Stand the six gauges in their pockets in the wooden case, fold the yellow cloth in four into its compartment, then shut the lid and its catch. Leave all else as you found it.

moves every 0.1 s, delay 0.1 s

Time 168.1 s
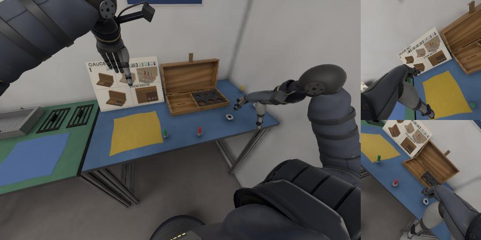C544 R565586336500600500455500589096t515488623i521606624m504606625r487607622l472604602e618596280 L452552353500600500545500411096t515512623i521394624m504394625r487393622l472396602e410531277

hold
R500498500 L500498500
R500492500e500493500 L500492500e500493500
R500485500e500485499 L500485500e500485500
R500479499e500479500 L500479499e500479500
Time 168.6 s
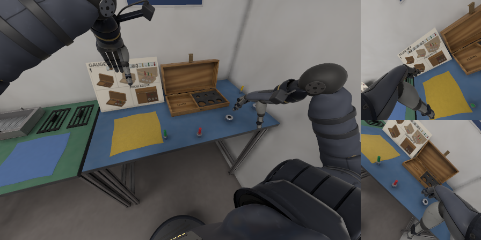C544 R565586336500600500455500589096t515488623i521606624m504606625r487607622l472604602e618597280 L453551353500600500545500411096t515512623i521394624m504394625r487393622l472396602e410532276

R500474499e501476503 L499474499e501477500
R500473500e501475503 L499474499e501476500
R500476500e501476501 L500476500e501477500
R499480500e500480499 L500480500e500479500
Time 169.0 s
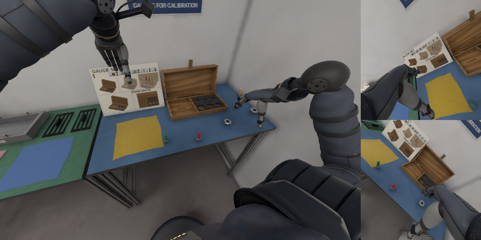C544 R565584336500600500455500589096t515488623i521606624m504606625r487607622l472604602e619594281 L452550353500600500545500411096t515512623i521394624m504394625r487393622l472396602e411531276

R499480500e500480500 L500479500e500479500
R500480500e500480500 L500480500e500480500
R500481499e500481499 L500481500e500481500
R500481499e500481499 L500482500e499481500
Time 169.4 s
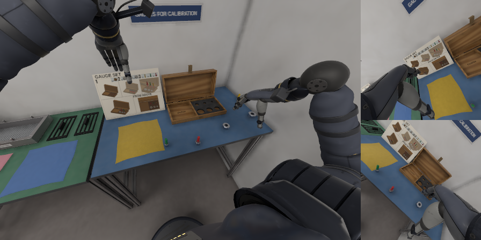C544 R565585336500600500455500589096t515488623i521606624m504606625r487607622l472604602e619595281 L452550353500600500545500411096t515512623i521394624m504394625r487393622l472396602e411531277

R500480500e500480500 L500480499e499480500
R500481500e499481499 L500481499e499480500
R500485500e499484496 L500485500e498482500
R500492500e499491496 L499492500
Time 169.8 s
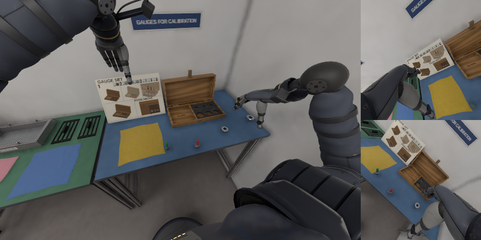C544 R565586336500600500455500589096t515488623i521606624m504606625r487607622l472604602e619596281 L453551353500600500545500411096t515512623i521394624m504394625r487393622l472396602e410531277

L499498500
hold
hold
hold
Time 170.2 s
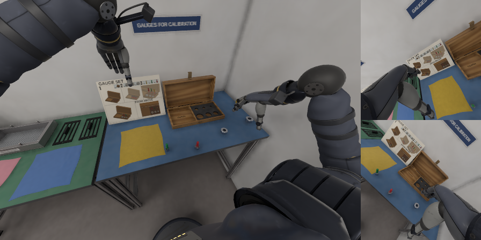C544 R565587336500600500455500589096t515488623i521606624m504606625r487607622l472604602e618596280 L452552353500600500545500411096t515512623i521394624m504394625r487393622l472396602e410532276

hold
hold
L500502499500501499500
L501505499499502498500
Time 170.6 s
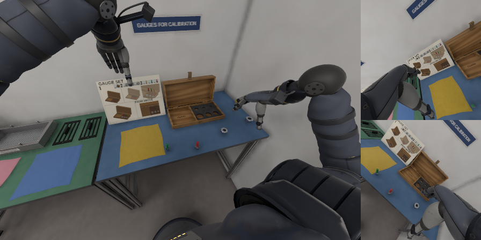C544 R565586336500600500455500589096t515488623i521606624m504606625r487607622l472604602e618596280 L452552353500600500545500411096t515512623i521394624m504394625r487393622l472396602e410531277

L500509499498504497500e495513502
L500512498498505497500e494518503
L500516497498506496500e492521502
L500518496498507494500e490525501
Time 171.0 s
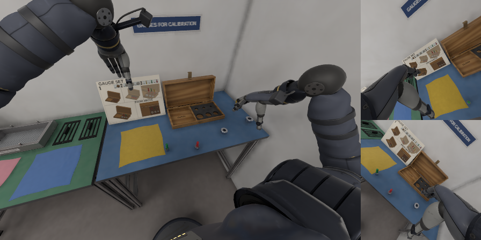C544 R565586336500600500455500589096t515488623i521606624m504606625r487607622l472604602e618596280 L453557352505600497538495408096t515512623i521394624m504394625r487393622l472396602e407538277

L499520495498508493500e488531500
L497521494498508492500e488534499
L495523493498508492500e488539497
L493524492499509491500e487541495
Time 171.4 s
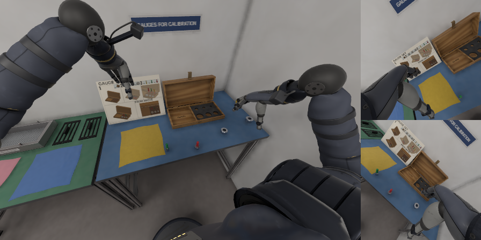C544 R565586336500600500455500589096t515488623i521606624m504606625r487607622l472604602e618596280 L452566349516599493526489404096t515512623i521394624m504394625r487393622l472396602e402553277

L491525491500509491500e487543491
L488526489501507491500e488546488
L484528487502506491500e489550484
L480529486502506491500e491552480
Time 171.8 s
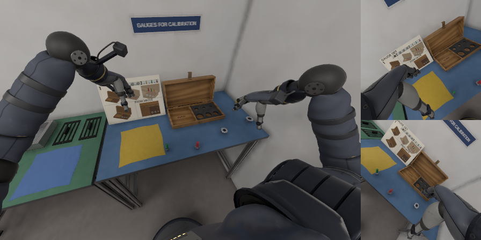C544 R565586336500600500455500589096t515488623i521606624m504606625r487607622l472604602e618596280 L449576346526596492515488402096t515512623i521394624m504394625r487393622l472396602e398567273

L476529485503504491500e492551475
L473531482503503493500e493550471
L470533479504501494500e495549467
L468533476504500495500e497547463
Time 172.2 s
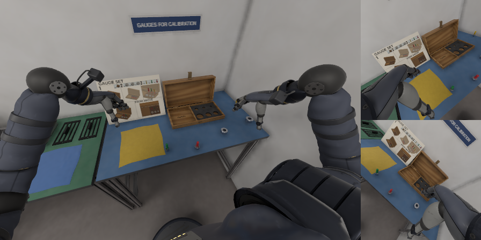C544 R565586336500600500455500589096t515488623i521606624m504606625r487607622l472604602e618596280 L437590338538592495508492401096t515512623i521394624m504394625r487393622l472396602e393595259

L466533474504498497500e499543459
L464533471503497500500e501539457
L463533468503497502500e502535454
L464533464502497503500e503531452
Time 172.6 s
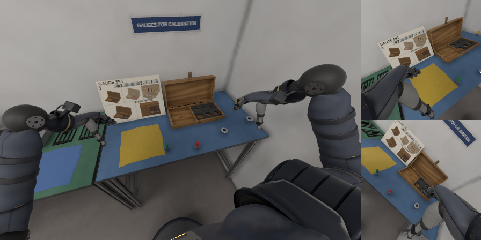C544 R565586336500600500455500589096t515488623i521606624m504606625r487607622l472604602e618596280 L424603327540592502511497401096t515512623i521394624m504394625r487393622l472396602e393608245

L465531462502496504500e503526451
L466529461501496506500e504521452
L468526460500496508500e505516453
L471523460499496509500e505512455
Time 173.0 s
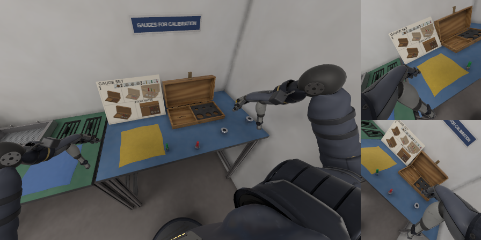C544 R565586336500600500455500589096t515488623i521606624m504606625r487607622l472604602e619596280 L407617309531595507517501402096t515512623i521394624m504394625r487393622l472396602e396622219

L474520460498497509500e505508457
L476516461498498510500e505505460
L478513464498498510500e504502463
L481510467497498509500e504500467
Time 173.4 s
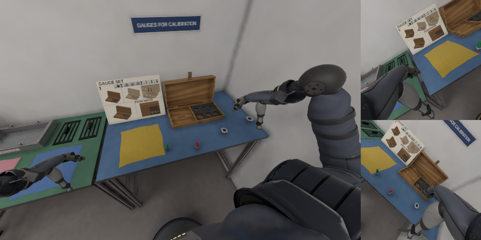C544 R565586336500600500455500589096t515488623i521606624m504606625r487607622l472604602e618596280 L396624292517598506521502402096t515512623i521394624m504394625r487393622l472396602e398624201

L484508470497499509500e503498471
L487506473497500508500e503497474
L489504477497500507500e502496478
L491502481497500506500e501496483
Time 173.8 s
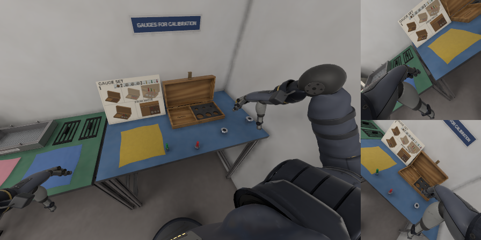C544 R565586336500600500455500589096t515488623i521606624m504606625r487607622l472604602e618596280 L390627282507600503522501402096t515512623i521394624m504394625r487393622l472396602e399624192

L494502485498500505500
L496501490498500503500
L497501494499500502500
hold
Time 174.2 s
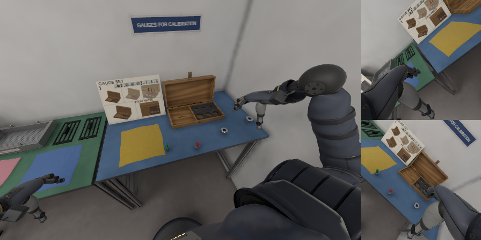C544 R565586336500600500455500589096t515488623i521606624m504606625r487607622l472604602e618596280 L387628276500600500522500402096t515512623i521394624m504394625r487393622l472396602e400622185

hold
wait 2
R499503501
R497508503499502500500e497505501
R495515505498503500500e495509500
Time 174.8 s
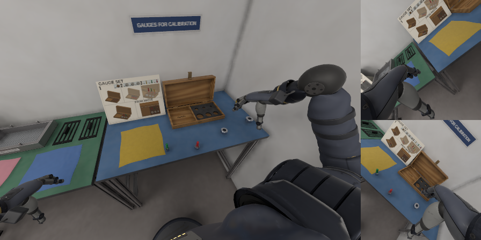C544 R565587337500600500455500589096t515488623i521606624m504606625r487607622l472604602e618597280 L387628275500600500522500402096t515512623i521394624m504394625r487393622l472396602e400622185

R493521508498503500500e493512500
R490526509498504500500e492515499
R487530510498504500500e489518500
R483533509499504500500e486520500
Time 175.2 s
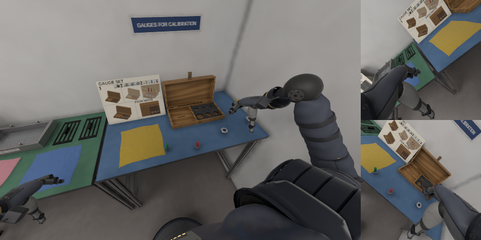C544 R562595339500600497459503591096t515488623i521606624m504606625r487607622l472604602e616601280 L387628275500600500522500402096t515512623i521394624m504394625r487393622l472396602e400622185

R478535508499503500500e484522501
R474535506499502499500e482523502
R471534504500501499500e481521502
R468531502e481520501
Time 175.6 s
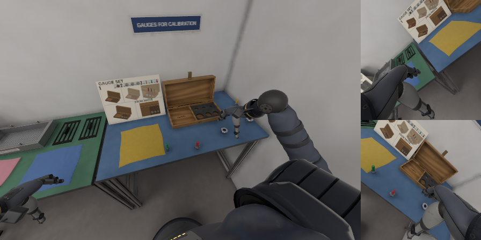C544 R553610343500600494463505593096t515488623i521606624m504606625r487607622l472604602e609609281 L387628275500600500522500402096t515512623i521394624m504394625r487393622l472396602e400622185

R466528499502500500500e481519501
R466524498503499500500e481518501
R468519497503498501500e482516501
R471515496502498501500e484513501
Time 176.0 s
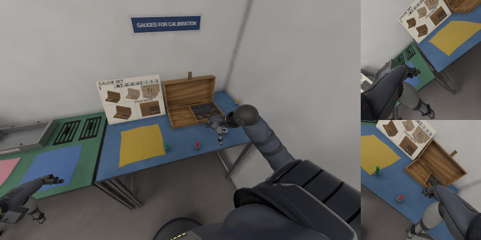C544 R537623343501600497463503593096t515488623i521606624m504606625r487607622l472604602e599619282 L387628275500600500522500402096t515512623i521394624m504394625r487393622l472396602e400622185

R476511496502498501500e487510501
R482507497502498500500
R489504498
R495502499
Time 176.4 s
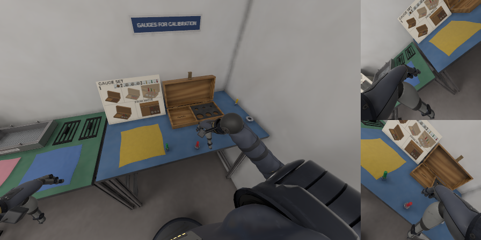C544 R528627342501600500460501592096t515488623i521606624m504606625r487607622l472604602e595622283 L387628275500600500522500402096t515512623i521394624m504394625r487393622l472396602e400622185

R499501499500500501500
hold
hold
hold
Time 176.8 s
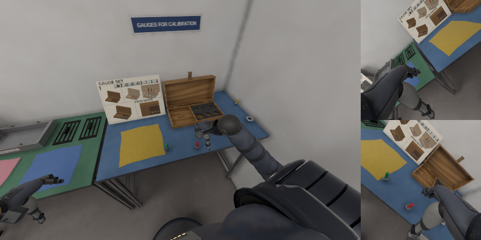C544 R527628341500600500460500592096t515488623i521606624m504606625r487607622l472604602e595622283 L387628275500600500522500402096t515512623i521394624m504394625r487393622l472396602e400622185

B500500496
B500500488
B500500476
L501500501 B500500465
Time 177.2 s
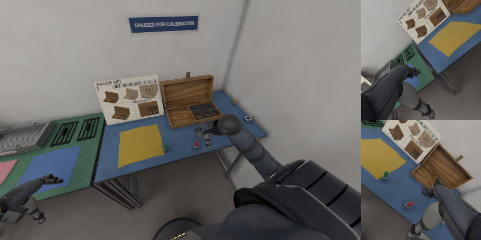C544 R527628341500600500460500592096t515488623i521606624m504606625r487607622l472604602e595622283 L387628275500600500522500402096t515512623i521394624m504394625r487393622l472396602e400622185

R502500500 B500500454
L501499501 B500500445
B500500437
L501500500 B500500431
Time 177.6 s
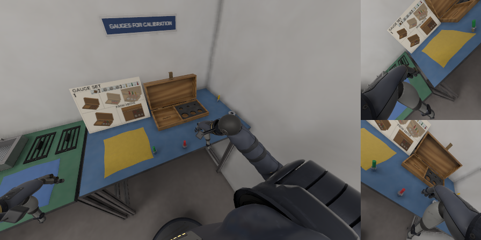C544 R528628341500600500460500592096t515488623i521606624m504606625r487607622l472604602e593622285 L387628276500600500522500402096t515512623i521394624m504394625r487393622l472396602e401622183

R501500500 B500500426
L501500501 B500500422
B500500420
B500500420
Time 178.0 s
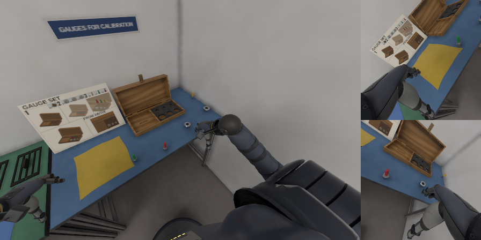C544 R528628341500600500460500592096t515488623i521606624m504606625r487607622l472604602e595622282 L387628276500600500522500402096t515512623i521394624m504394625r487393622l472396602e400622186

B500500422
L500500499500501500500 B500500425
B500500429
L499500499500500500500 B500500435
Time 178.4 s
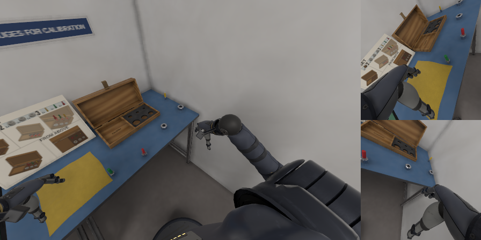C544 R528628341500600500460500592096t515488623i521606624m504606625r487607622l472604602e593622285 L387628276500600500521500402096t515512623i521394624m504394625r487393622l472396602e401622183

B500500443
B500500453
R499499500 B500500463
B500500474
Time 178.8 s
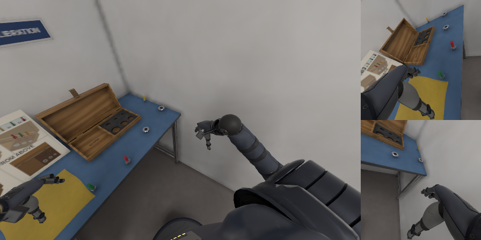C544 R528628341500600500460500592096t515488623i521606624m504606625r487607622l472604602e595622282 L387628276500600500522500402096t515512623i521394624m504394625r487393622l472396602e400622186

R499500500 B500500485
R498500500 L499500498 B502500497
B509500510
L499500500 B520500526
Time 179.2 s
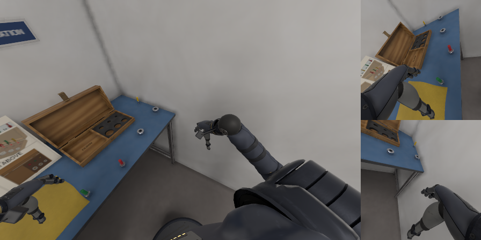C544 R527628342500600500460500592096t515488623i521606624m504606625r487607622l472604602e595622283 L387628275500600500522500402096t515512623i521394624m504394625r487393622l472396602e400622186

L498501502 B532501541
R497502504 B542502554
L497502502 B550503563
L498501500500499500500 B556503569
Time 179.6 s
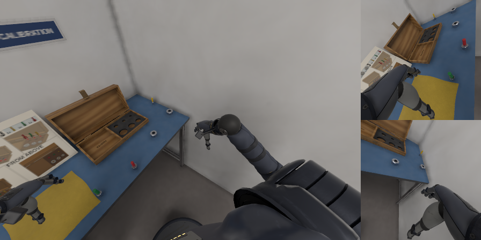C544 R527628342500600500460500592096t515488623i521606624m504606625r487607622l472604602e597622278 L387628275500600500522500402096t515512623i521394624m504394625r487393622l472396602e400622185

R498500499 B560504572
B560504574
R499500500500499500500 B558504571
B553503565
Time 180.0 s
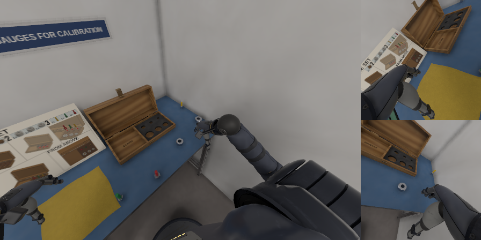C544 R527628341500600500460500592096t515488623i521606624m504606625r487607622l472604602e594622282 L387628275500600500522500403096t515512623i521394624m504394625r487393622l472396602e400622184

B547503556
L501499498 B537502545
B526501531
B514501516
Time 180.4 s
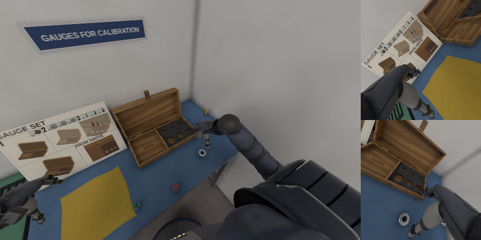C544 R527628341500600499460501591096t515488623i521606624m504606625r487607622l472604602e595622282 L387628275500600500522500403096t515512623i521394624m504394625r487393622l472396602e401622184

R503498497501501500500 L503498498
L503498499
R502499498
hold
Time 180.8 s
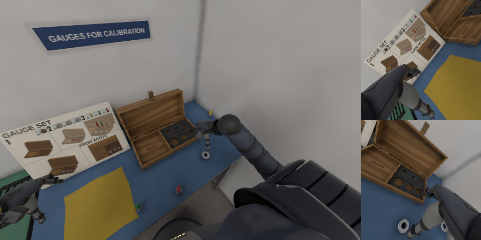C544 R527628342500600500460500592096t515488623i521606624m504606625r487607622l472604602e594622283 L387627276500600500522500403096t515512623i521394624m504394625r487393622l472396602e400622186

hold
hold
hold
hold
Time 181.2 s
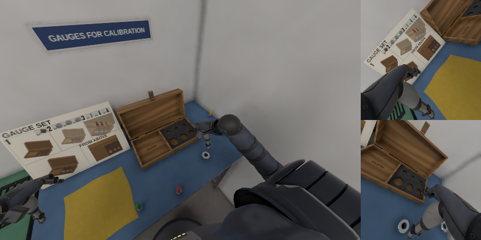C544 R527628341500600500460500592096t515488623i521606624m504606625r487607622l472604602e595622283 L387628275500600500522500403096t515512623i521394624m504394625r487393622l472396602e400622185

B500500500
Ri501500500r500492501l500499501
Ri502500500m501500500r500462496l502480507
Rm502500500r502437471l505448498
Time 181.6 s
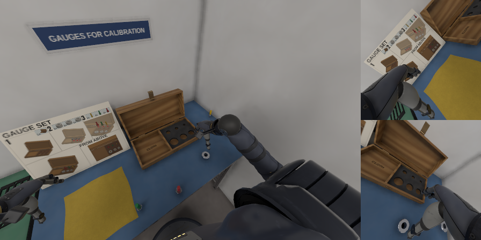C544 R527628341500600500460500592096t515488623i522605624m504606625r487594623l472600605e595622283 L387628275500600500522500403096t515512623i521394624m504394625r487393622l472396602e400622185

Ri502500500m502500500r502446450l507437471
Rr502473451l505458452
Rr501495472
Rl500500482
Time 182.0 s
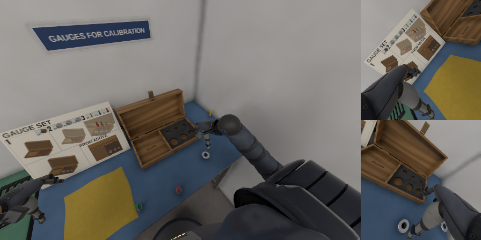C544 R527628341500600500460500592096t515488623i524605624m506606625r489540572l479538570e595622283 L387628275500600500522500403096t515512623i521394624m504394625r487393622l472396602e400622185

hold
R502506498t500508501i500489501m500492500r500500499l501500498
R506515496t500512501i500485501m500488500r500500499
R510523494t500512501i500487500m500488500
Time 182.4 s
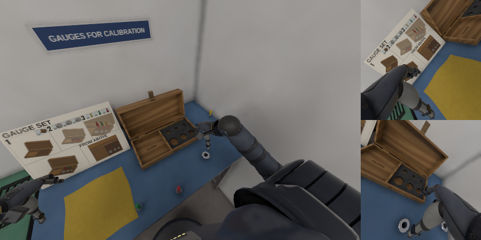C544 R528631340500600500460500592087t515495624i524595626m506599625r490540567l479539560e596622279 L387628275500600500522500403096t515512623i521394624m504394625r487393622l472396602e400622185

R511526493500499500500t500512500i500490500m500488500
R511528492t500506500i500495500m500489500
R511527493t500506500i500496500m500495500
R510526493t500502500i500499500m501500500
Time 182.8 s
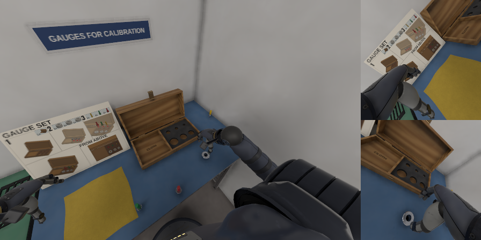C544 R533642338500600500459500591066t515505624i524586625m506586625r490540566l479539560e600622267 L387628275500600500522500403096t515512623i521394624m504394625r487393622l472396602e400622185

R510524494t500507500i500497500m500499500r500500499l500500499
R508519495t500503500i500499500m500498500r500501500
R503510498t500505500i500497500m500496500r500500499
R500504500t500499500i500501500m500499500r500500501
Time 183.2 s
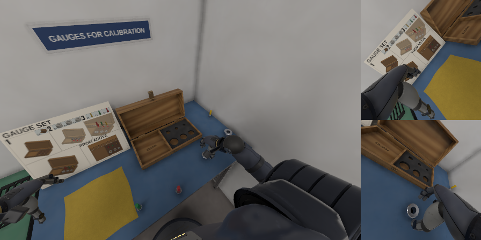C544 R536650336500600500459500591059t515510624i524584625m506585625r490540566l479539559e602621259 L387628276500600500522500403096t515512623i521394624m504394625r487393622l472396602e400622185

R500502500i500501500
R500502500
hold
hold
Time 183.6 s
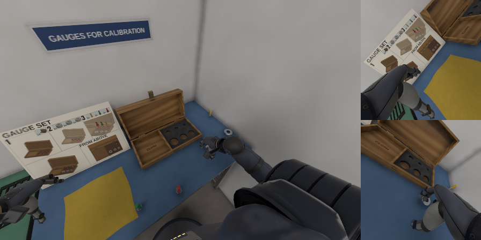C544 R536651336500600500459500591061t515509624i524585625m506585625r490540567l479539559e601621259 L387628275500600500522500403096t515512623i521394624m504394625r487393622l472396602e400622185

hold
hold
R502499511500502500500
R504498522500505500500
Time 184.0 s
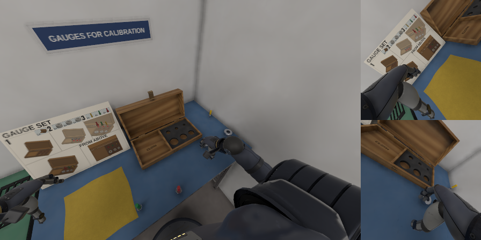C544 R536651338500600500460500592061t515509624i524585625m506585625r490540567l479539559e601622260 L387628276500600500522500403096t515512623i521394624m504394625r487393622l472396602e400622186

R505498531500507500500
R504498533500508500500
R504498530500507500500
R503499523501506500500
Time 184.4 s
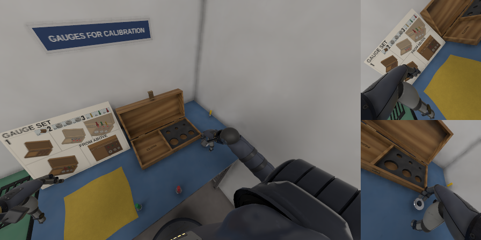C544 R538650349500600500469500595061t515509624i524585625m506585625r490540567l479539559e598624267 L387628275500600500522500403096t515512623i521394624m504394625r487393622l472396602e400622185

R502501513
R501503504
hold
hold
